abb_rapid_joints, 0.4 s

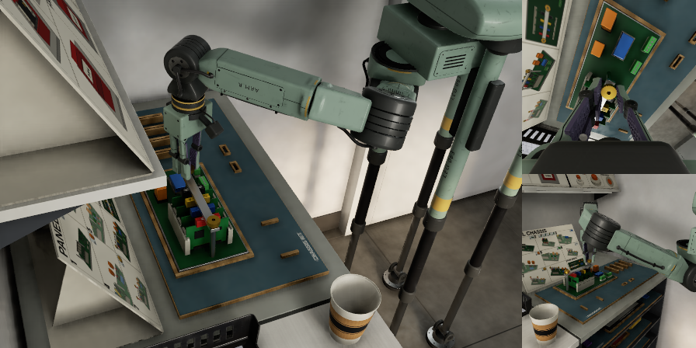R joints -54 114 84 99 66 92 -161, 717 9 145, 0 0 -100, -91 -42 0, 23. Torso joints 556. Base. Camera 1024 915 932, -36 -68 -64, -91 41 8
MoveAbsJ [-54.5,113.7,83.6,98.9,65.6,92.1,-161.0], vmax, fine, tool0;
g_MoveTo 23.3;
Set_torso [556.2];
Set_base [0.0,0.0,0.0];

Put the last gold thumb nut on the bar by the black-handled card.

MoveAbsJ [-54.5,113.1,84.4,99.5,66.3,91.2,-161.2], vmax, fine, tool0;
g_MoveTo 0.4;
